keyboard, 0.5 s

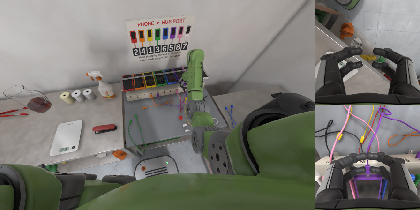R 216 615 547, 0 100 0, -98 0 -21, 0, tips 18 -7 131, 18 5 131, -18 12 130, -18 -11 130. L -572 635 -42, 0 100 0, -55 0 -84, 21, tips 18 18 131, 18 -18 130, -18 -19 130, -18 19 131. Base. Camera 739, 0 85 53, 100 0 0

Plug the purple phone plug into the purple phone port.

R> a1 w5 L> x1
